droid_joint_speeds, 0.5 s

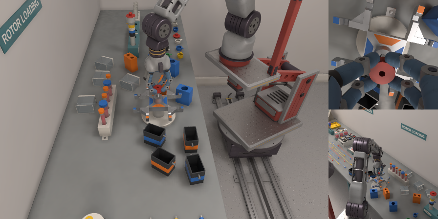R joints -14 26 107 0 47 -156, 804 127 159, 0 0 -100, -98 18 0, 5, tips 19 -11 146, 18 10 145, -18 14 146, -18 -16 146. Torso joints 376. Base. Camera 1157 858 785, -34 -65 -68, -89 46 0

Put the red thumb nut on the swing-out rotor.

[0.01, 0.02, 0.04, 0.05, -0.09, -0.06, 1.00, 0.000, 0.000, 0.000, 0.000, 0.003, 0.001, 0.000, 0.003, 0.003, 0.000, -0.002, 0.002, 0.000, 0.000, 0.000, 0.000]
